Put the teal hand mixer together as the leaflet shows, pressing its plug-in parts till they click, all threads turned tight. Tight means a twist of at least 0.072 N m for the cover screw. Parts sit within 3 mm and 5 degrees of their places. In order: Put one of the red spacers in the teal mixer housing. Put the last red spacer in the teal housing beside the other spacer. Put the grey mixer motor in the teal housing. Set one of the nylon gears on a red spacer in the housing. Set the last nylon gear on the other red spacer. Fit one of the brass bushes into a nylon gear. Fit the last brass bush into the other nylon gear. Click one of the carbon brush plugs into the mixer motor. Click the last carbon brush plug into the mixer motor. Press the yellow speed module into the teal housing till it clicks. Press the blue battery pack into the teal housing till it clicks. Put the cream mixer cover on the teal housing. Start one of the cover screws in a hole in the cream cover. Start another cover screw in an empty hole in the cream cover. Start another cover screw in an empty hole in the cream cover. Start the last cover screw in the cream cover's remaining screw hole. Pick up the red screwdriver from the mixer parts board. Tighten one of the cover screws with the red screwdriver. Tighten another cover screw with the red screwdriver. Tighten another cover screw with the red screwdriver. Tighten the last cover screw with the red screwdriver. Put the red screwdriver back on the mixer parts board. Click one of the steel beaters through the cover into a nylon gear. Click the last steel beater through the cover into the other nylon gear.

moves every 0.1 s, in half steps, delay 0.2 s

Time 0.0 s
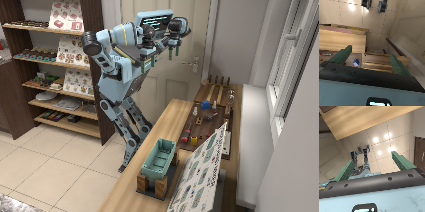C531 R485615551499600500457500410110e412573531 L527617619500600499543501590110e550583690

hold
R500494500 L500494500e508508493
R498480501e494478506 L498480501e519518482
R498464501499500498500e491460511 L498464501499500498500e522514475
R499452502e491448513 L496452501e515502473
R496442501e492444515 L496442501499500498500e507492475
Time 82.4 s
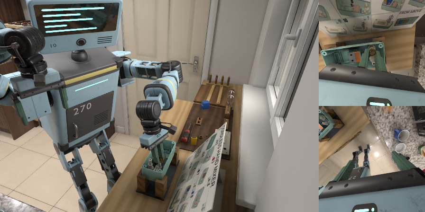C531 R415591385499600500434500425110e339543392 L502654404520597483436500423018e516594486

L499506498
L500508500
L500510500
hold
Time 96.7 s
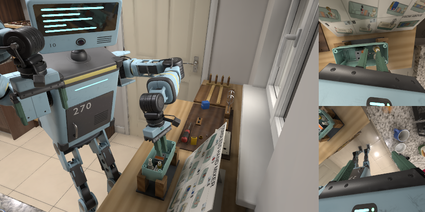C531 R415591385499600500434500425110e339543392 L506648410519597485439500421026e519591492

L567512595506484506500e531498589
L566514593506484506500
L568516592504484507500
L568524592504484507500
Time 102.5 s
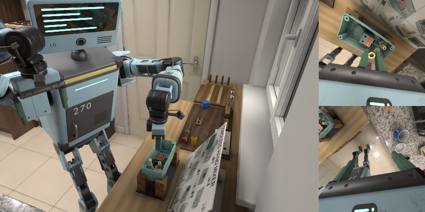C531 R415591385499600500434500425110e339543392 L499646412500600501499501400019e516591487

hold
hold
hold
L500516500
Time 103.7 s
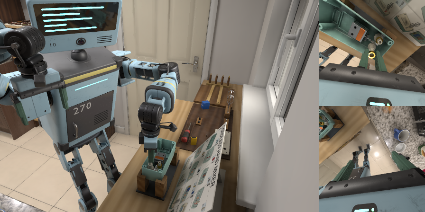C531 R415591385499600500434500425110e339543392 L494655407500600500500500400019e513595481

hold
L502506499
L500506500
L500506500
L500508500
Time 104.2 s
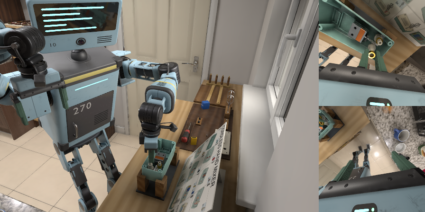C531 R415591385499600500434500425110e339543392 L494656407500600500500500400019e513595481

hold
hold
hold
L500502500
L500496500
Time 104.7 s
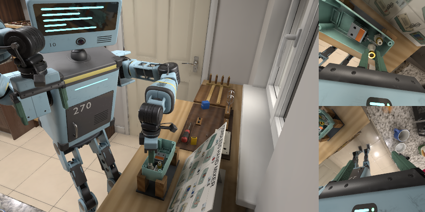C531 R415591385499600500434500425110e339543392 L494656407500600500500500400019e513595481

hold
hold
hold
L499502498
L499504498
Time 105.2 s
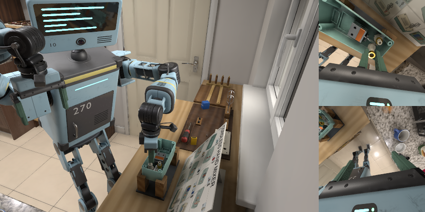C531 R415591385499600500434500425110e339543392 L494656407500600500500500400019e513595481

L500506500
L501506502
L501508502
hold
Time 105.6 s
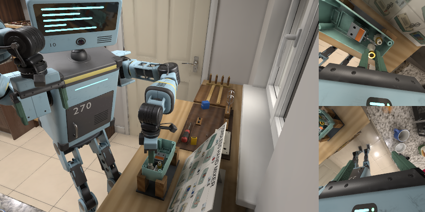C531 R415591385499600500434500425110e339543392 L494656406500600500500500400019e512595481

L502508499
hold
hold
L500502500
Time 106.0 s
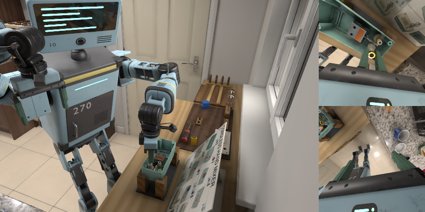C531 R415591385499600500434500425110e339543392 L494656406500600500500500400019e513595481

L500496500
L501496502
hold
L501500502
L500502500
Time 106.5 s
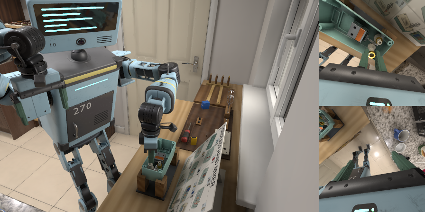C531 R415591385499600500434500425110e339543392 L494656407500600500500500400019e513595481

L500504500
L500506500
L500506500
L500508500
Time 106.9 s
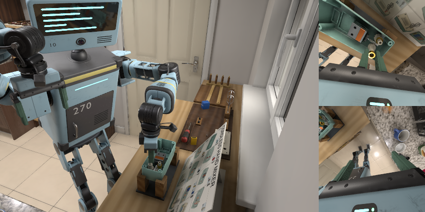C531 R415591385499600500434500425110e339543392 L494656407500600500500500400019e513595481

hold
hold
L500502500
L501498502
L501496502
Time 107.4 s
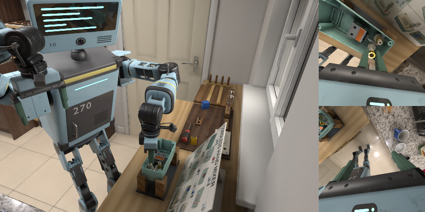C531 R415591385499600500434500425110e339543392 L494656407500600500500500400019e513595481

hold
hold
L500502500
L502504499
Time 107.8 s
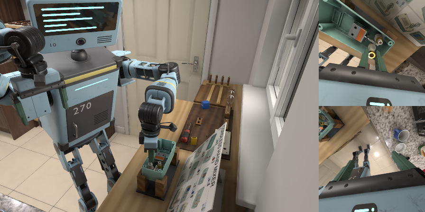C531 R415591385499600500434500425110e339543392 L494656407500600500500500400019e513595481

L500506500
L500506500
L500508500
hold
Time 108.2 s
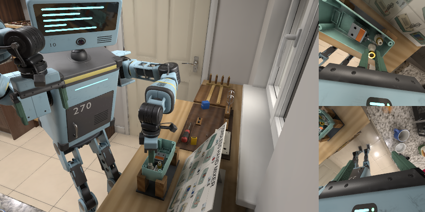C531 R415591385499600500434500425110e339543392 L494656407500600500500500400019e513595481

hold
L500502500
L500496500501500498500
L500494500501500489500
L498494499500500481500
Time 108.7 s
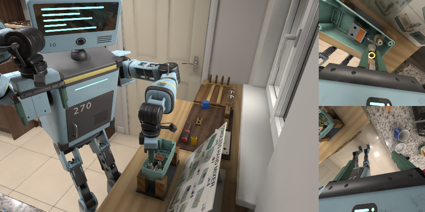C531 R415591385499600500434500425110e339543392 L494656407500600500500500400019e513595481

L496496499499500477500
L498500501500500479500
L500502500500500487500
L500504500
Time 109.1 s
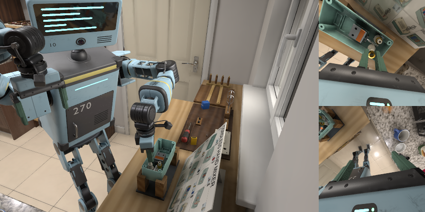C531 R415591385499600500434500425110e339543392 L494655407514599500500500400019e511592479

L502506499
L500508500
L500506500
L502502499
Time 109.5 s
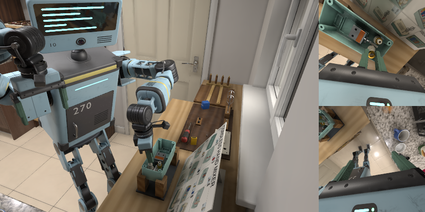C531 R415591385499600500434500425110e339543392 L494656407518598500500500400019e509591478

hold
L504502501
hold
L502502501
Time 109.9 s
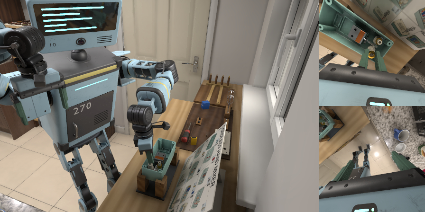C531 R415591385499600500434500425110e339543392 L494657407518598500500500400019e510591478

L500502500499500509500
L500504500500500519500
L500504500501500523500
L498502501501500523500
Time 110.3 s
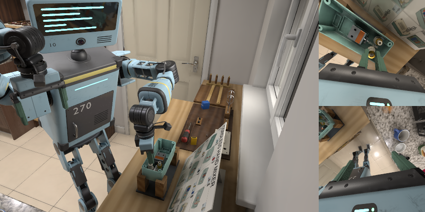C531 R415591385499600500434500425110e339543392 L494657407513599500500500400019e510592479

L498502501500500515500
hold
hold
hold
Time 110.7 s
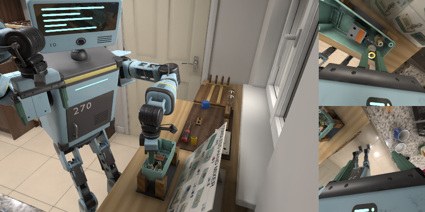C531 R415591385499600500434500425110e339543392 L494658407500600500500500400019e513596481

L500510500
L500520500
L500524500
L500520500
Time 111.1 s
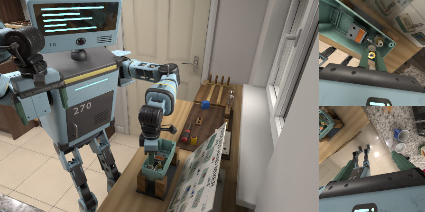C531 R415591385499600500434500425110e339543392 L494659407500600500500500400019e513596481

L500512500
hold
hold
hold
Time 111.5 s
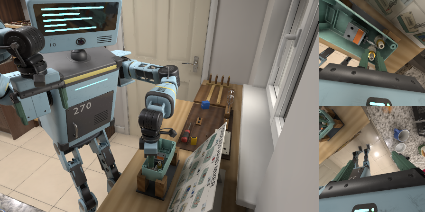C531 R415591385499600500434500425110e339543392 L494662407500600500500500400019e513598481

L502502501500500500510
L502498501500500500505
L502484499
L500464500
L498446501
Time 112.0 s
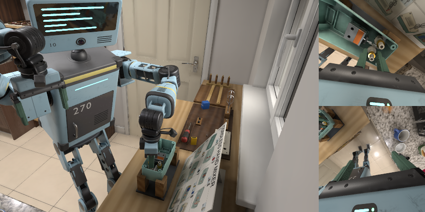C531 R415591385499600500434500425110e339543392 L494662407500600500500500400026e513598481

L501438504
L515450521502504499500
L531472541502506499504
L550492566500508500500
